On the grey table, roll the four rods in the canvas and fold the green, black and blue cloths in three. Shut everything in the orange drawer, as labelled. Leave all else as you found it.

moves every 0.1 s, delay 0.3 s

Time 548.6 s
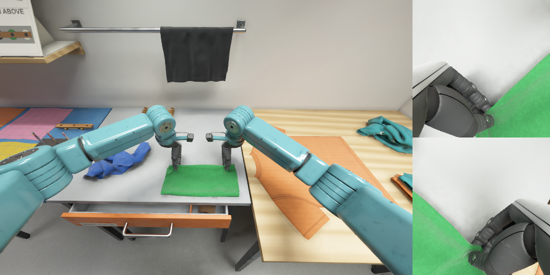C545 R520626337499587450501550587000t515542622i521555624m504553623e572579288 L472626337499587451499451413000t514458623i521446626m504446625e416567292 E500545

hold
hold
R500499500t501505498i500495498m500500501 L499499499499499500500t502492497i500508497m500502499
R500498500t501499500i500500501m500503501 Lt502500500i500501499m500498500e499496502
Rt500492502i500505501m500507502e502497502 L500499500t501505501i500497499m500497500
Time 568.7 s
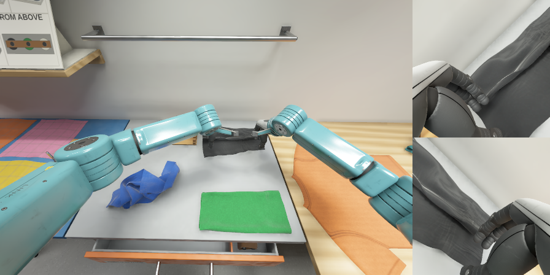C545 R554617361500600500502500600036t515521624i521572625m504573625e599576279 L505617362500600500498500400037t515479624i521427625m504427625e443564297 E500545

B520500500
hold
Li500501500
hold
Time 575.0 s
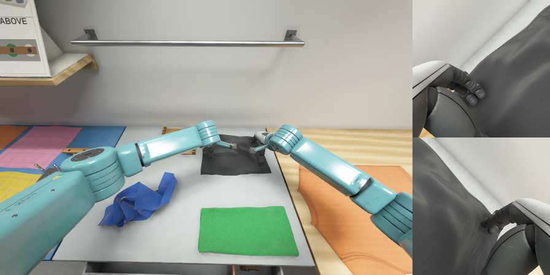C545 R554628357500600505502495600096t516488621i521607624m504606625e600582273 L505628360500600502498502400064t515494624i521415625m504415625e443571295 E500545

Rt500504501 Lt500497500
Rt500502500
hold
Lt501497500
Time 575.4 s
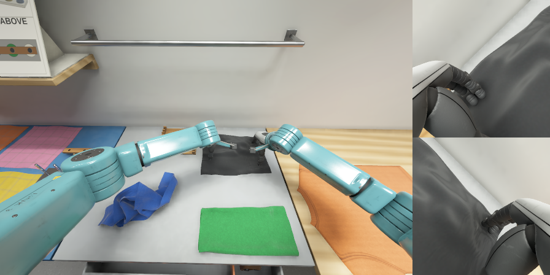C545 R554628357500600504502496600096t516491623i521606624m504606625e600582273 L505628360500600502498502400064t515494624i521415625m504415625e443571295 E500545

hold
Ri501504499 Lt501496500
hold
R501503500i501505498
R501501500499500500500 L499501500
R501498501t499512503i500497500m500496500 L499498500500500500500t500494500i500504500m500503500
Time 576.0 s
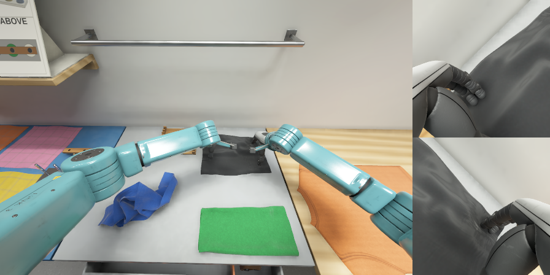C545 R554628357500600504502496600096t516491622i521604625m504606625e600582273 L505628360500600502498502400062t515492624i521415625m504415625e443571295 E500545

R501495501499500500500t499516503i500491501m500490500 L500496501t500494500i500506500m500505500
R501494501498500500500t499516501i500489500m500487500 L500495501500499500500t500495500
R501496501i500491499m500488500 L500497500t500496500i500505500m500505500
R500499502t500506499i500491499m500488500 Lt500496500i500504500m500505500
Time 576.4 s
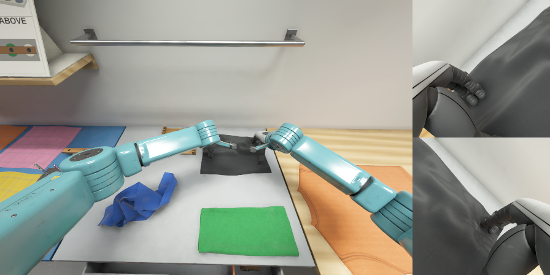C545 R554628357500600503502497600091t515497624i521602625m504604625e600582273 L505627359500600501498501400057t515488624i521417625m504416625e442570294 E500545

R500500502t500505500i500488500m500488500 Li500502500m500501500
R500500502t500501500i500493500m500489500 Lt500491499i500506499m500502499
R500499502t500502500i500494500m500495500 L500500499t499500500i500501500m500501500
R500499502m500499500 Lt500495500i500504500m500503500
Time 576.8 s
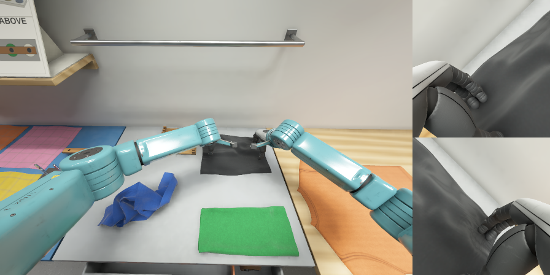C545 R554626357500600501502499600062t515511624i521589625m504588625e600581274 L505626360500600501499501400046t516483624i521423625m504423625e443570295 E500545

R500500502t501508500i500493500m500499500 Lt500503501i500498501m500501501
R500500502t500501500i500499500m500499500
R500500502t500506500i500495500m500496500
R500500503t500497500i500501500m500499500
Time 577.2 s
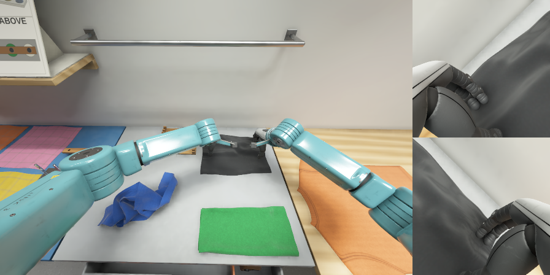C545 R554626358500600501502499600052t515514624i521581625m504581625e599581275 L505626359500600502499502400039t515479624i521426625m504424625e442570295 E500545

hold
R500500502
R500500502m500501500
R500500502
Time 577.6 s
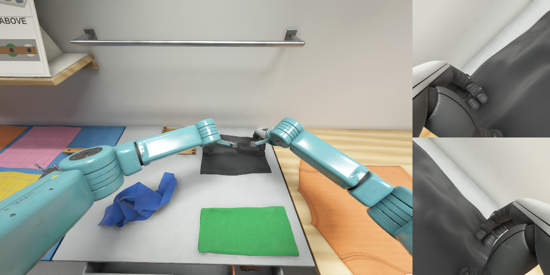C545 R554626359500600501502499600046t515517624i521578625m504578625e599580275 L505626359500600502499502400042t515482625i521424626m504424625e442570295 E500545

R500500502
R500500502t500504500i500497500m500497500 Lt500498500i500503500m500503500
R500501502t500505500i500495500m500495500 Lt500494499i500504499m500502499
Rt500505500 Lt500498500i500502500m500502500
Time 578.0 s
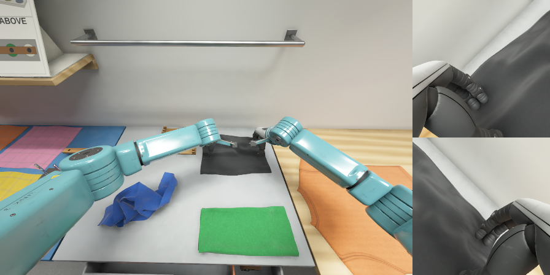C545 R554626360500600501502499600050t515514624i521579625m504579625e598580276 L505626359500600501499501400042t515482625i521424626m504424625e442570295 E500545

R500501501t500501500i500499500m500500501 L500501500
R500501501t500505500i500497500m500499500
R500502501t500502500i500498500m500498500 L500502500
R500502501t500504499i500497499 L500502500
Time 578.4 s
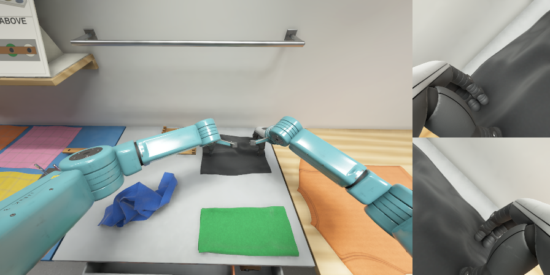C545 R554626361500600501502499600041t515519624i521575625m504575625e598580276 L505626359500600502499502400037t515478624i521427625m504427625e442570295 E500545

R500503500t500509498i500494499m500495499 L500502500
R500504500t499499500i500501500m500499500 L500503500
R500505500i500502501 L500504500
R500504500 L500504500501500500500
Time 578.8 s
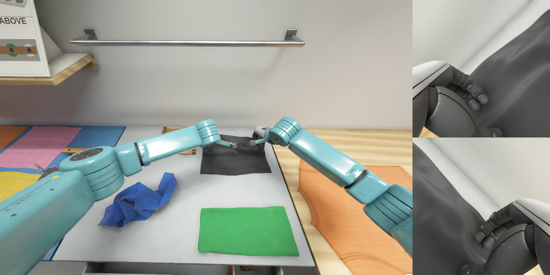C545 R554627361500600501502499600035t516522624i521572625m504573625e597580276 L505627359500600501499501400038t515479625i521427626m504427625e443570295 E500545

hold
R500503500500500500500m500501500
Ri500502500 L499504500
hold
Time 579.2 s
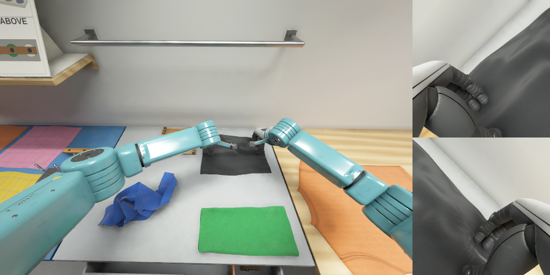C545 R554628361500600502502498600035t515521624i521571625m504572625e597581277 L505628360500600502499502400038t515479625i521427626m504427625e443571295 E500545

hold
Rt501500500i500503501m500501501
R501504500
Lt501500500
Ri500501500 L500503501i500501500
R501504501t500506499i500496499m500498499 Lt500495499i500504499m500502499
R501504502t501512498i500492499m500496499 L500503502t501491498i500507499m500503499
R500503502t501516497i500490498m500495499 L499503503t501486497i500509498m500505499
R500503502m500495499 L499503503t501491498i500505499
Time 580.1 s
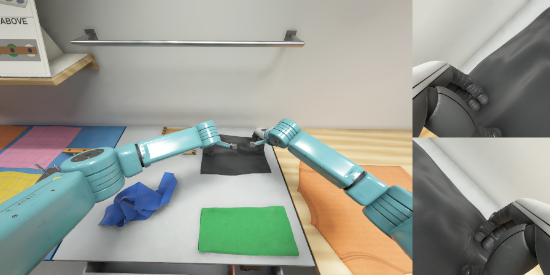C545 R554628362500600503501497600036t515521624i521572625m504573625e597581276 L505628360500600502499502400037t515479624i521427626m504427625e443571295 E500545

R500503502t500509498i500493499m500496500 L500502503t501490498i500507498m500505499
R500503501m500496500 L500502502t500493499
R500503501t500504499i499495499m500497500 L500502502t500494499i500505499m500503500
R500504502t500504499i499496499m500497500 L500502502t500495499i500504500m500503500
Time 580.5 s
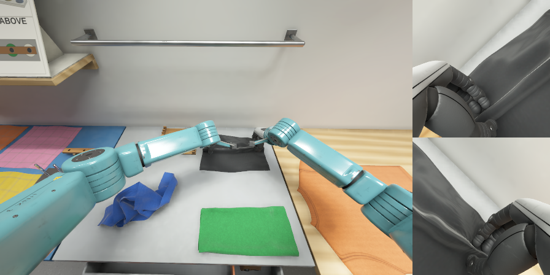C545 R554628362500600502502498600013t516536621i521563623m504566624e596581277 L505628360500600502499502400018t516467622i521436624m504432624e443571294 E500545

R500504502i500496499m500497500 L500503503m500503500
R500503501t500503500i500497500 Lt500497499i500503500m500503500
R501503501i500497500m500499500 L500503502t500497500i500503500m500503501
R501504502t500503500i500497500m500498501 L500503502
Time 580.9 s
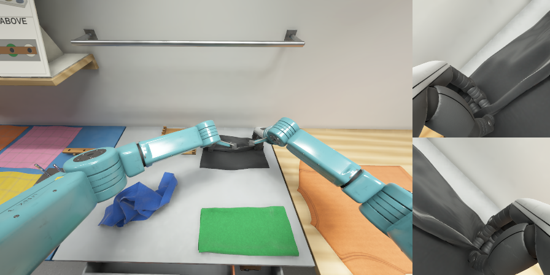C545 R554628364500600502502498600003t516541620i520558623m504561623e596581277 L505629362500600503499503400006t516460621i521442623m504437623e444571294 E500545

R500504502t500504499i500497499m500498500 L500503502t501495499i500503500m500502500
R500504502t500505498i500497499m500498500 L500504502t501494498i499504499m500502500
R501504502t500506498i500496499 L500504503m500502500
R501504503m500499500 L500503503t501493498
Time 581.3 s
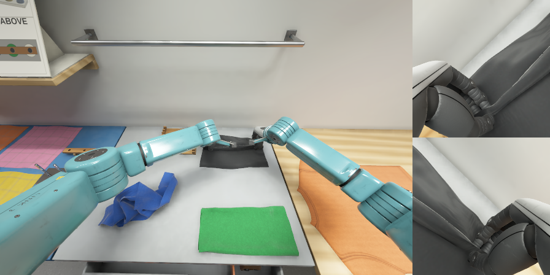C545 R554628364500600502501498600001t516541621i521555623m504558623e595581278 L505629363500600503499503400002t516460621i521444623m504440623e445571295 E500545

R501504503 L499503503i500504499m500501500
R500504503m500499500 L499504503m500501500
Rt501507498i500496499 L499504503t501492498i500505499
R500504502 L499503503m500501500
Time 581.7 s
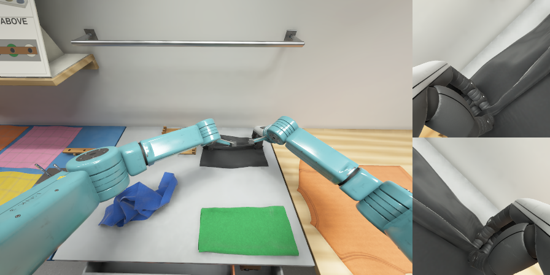C545 R554628365500600502501498600000t516541621i521555623m504557623e595581279 L505629363500600503499503400001t515459622i520444623m504443623e446570295 E500545

Lm500501500
Rm500499500 L499504501t501491497i500506498m500502500
Ri499495499
Rt500507498
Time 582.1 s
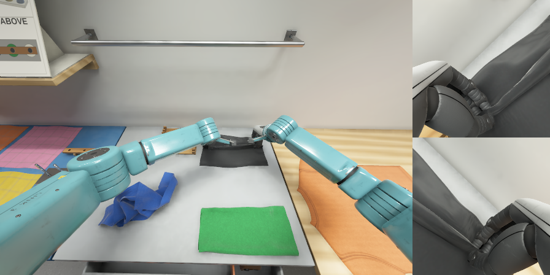C545 R554628366500600502502498600000t516541622i521555623m504556623e594580279 L505628364500600503499503400000t515459622i521444624m504443623e446570295 E500545

Li499507498
R501504500t501509497m500499500
Ri500495498
Ri500494498m500499500 Lt502491497m500502500
